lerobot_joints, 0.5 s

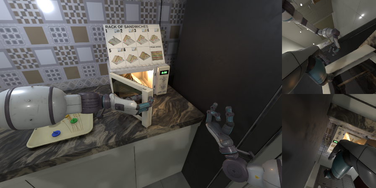R joints 70 76 -83 117 -87 -71 -20, 644 -398 180, 38 -9 92, 87 37 -32, 23, tips 21 28 153, 22 88 155, 8 54 92. L joints 118 53 -105 115 20 20 -25, 693 -30 206, 72 -69 -9, 69 72 0, 32, tips 21 -34 152, 30 -87 155, 5 -87 154. Torso joints 440. Base. Head -1 32. Camera 225 -2 527, 85 -2 -53, -2 -100 0
{"right_j1.pos": 69.9, "right_j2.pos": 75.7, "right_j3.pos": -83.1, "right_j4.pos": 117.2, "right_j5.pos": -87.2, "right_j6.pos": -71.0, "right_j7.pos": -20.3, "right_grip.pos": 19, "right_thumb_x.pos": 21.2, "right_thumb_y.pos": 27.6, "right_thumb_z.pos": 153.1, "right_index_x.pos": 22.5, "right_index_y.pos": 88.2, "right_index_z.pos": 154.9, "right_middle_x.pos": 8.5, "right_middle_y.pos": 54.0, "right_middle_z.pos": 92.4, "left_j1.pos": 118.0, "left_j2.pos": 52.7, "left_j3.pos": -104.6, "left_j4.pos": 115.2, "left_j5.pos": 19.5, "left_j6.pos": 19.8, "left_j7.pos": -24.7, "left_grip.pos": 27, "left_thumb_x.pos": 21.0, "left_thumb_y.pos": -34.3, "left_thumb_z.pos": 152.3, "left_index_x.pos": 29.6, "left_index_y.pos": -86.5, "left_index_z.pos": 155.0, "left_middle_x.pos": 5.3, "left_middle_y.pos": -87.4, "left_middle_z.pos": 154.3, "t1.pos": 440.2, "forward.pos": 0.0, "left.pos": 0.0, "turn_left.pos": 0.0, "pan.pos": -1.4, "tilt.pos": 31.9}

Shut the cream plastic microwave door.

{"right_j1.pos": 70.0, "right_j2.pos": 75.5, "right_j3.pos": -83.3, "right_j4.pos": 117.7, "right_j5.pos": -87.2, "right_j6.pos": -71.1, "right_j7.pos": -20.9, "right_grip.pos": 20, "right_thumb_x.pos": 21.3, "right_thumb_y.pos": 27.4, "right_thumb_z.pos": 153.1, "right_index_x.pos": 22.1, "right_index_y.pos": 88.5, "right_index_z.pos": 154.4, "right_middle_x.pos": 8.4, "right_middle_y.pos": 54.0, "right_middle_z.pos": 92.5, "left_j1.pos": 98.1, "left_j2.pos": 40.7, "left_j3.pos": -80.1, "left_j4.pos": 112.4, "left_j5.pos": 19.9, "left_j6.pos": -12.0, "left_j7.pos": -31.1, "left_grip.pos": 14, "left_thumb_x.pos": 24.5, "left_thumb_y.pos": -71.8, "left_thumb_z.pos": 137.4, "left_index_x.pos": 29.1, "left_index_y.pos": -63.3, "left_index_z.pos": 148.3, "left_middle_x.pos": 5.6, "left_middle_y.pos": -78.4, "left_middle_z.pos": 152.1, "t1.pos": 440.3, "forward.pos": 0.0, "left.pos": 0.0, "turn_left.pos": 0.0, "pan.pos": -1.5, "tilt.pos": 31.9}
